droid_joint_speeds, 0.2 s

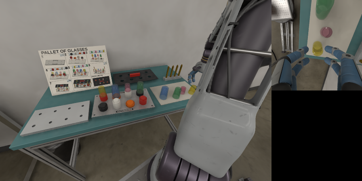R joints 61 25 102 0 53 -57, 557 -473 87, 0 0 -100, 100 -7 0, 43, tips 19 -29 147, 18 30 146, -18 30 147, -18 -30 146. Torso joints 369. Base. Camera 300 146 467, 66 -39 -64, -51 -86 0

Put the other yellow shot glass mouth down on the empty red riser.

[-0.02, 0.10, 0.04, 0.00, -0.13, 0.02, 0.72, 0.002, 0.027, 0.000, 0.000, -0.023, 0.000, 0.000, -0.025, 0.000, 0.000, 0.025, -0.001, 0.000, 0.000, 0.000, 0.00]
